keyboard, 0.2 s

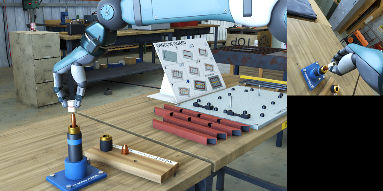R -172 215 759, 1 100 0, -94 1 35, 13, tips 15 33 124, 21 60 126, 4 60 125. Camera 420, 0 25 97, 100 0 0

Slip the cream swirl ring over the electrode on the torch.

> x13
